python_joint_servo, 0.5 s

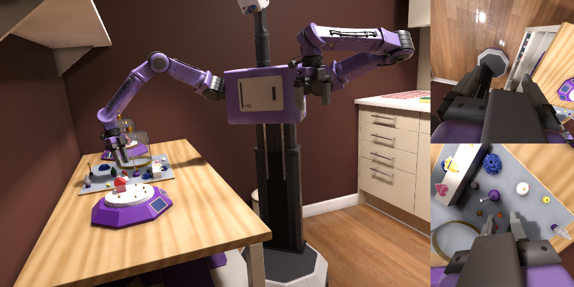R joints 135 33 -37 82 37 -65 -131, 407 -581 80, 1 22 -98, 100 -5 0, 34. L joints 149 68 57 128 79 120 -121, 360 250 303, 0 0 -100, 71 -71 0, 94. Torso joints 758. Base. Camera 1424 390 459, -87 -42 -24, -41 91 -10
right.servo_j([2.348, 0.576, -0.648, 1.429, 0.650, -1.130, -2.282])
right.gripper.move(0.034)
left.servo_j([2.603, 1.192, 1.002, 2.228, 1.381, 2.086, -2.104])
left.gripper.move(0.094)
torso.move(0.758)
base.move(0.000, 0.000, 0.000)

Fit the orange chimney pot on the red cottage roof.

right.servo_j([2.338, 0.605, -0.654, 1.437, 0.647, -1.104, -2.293])
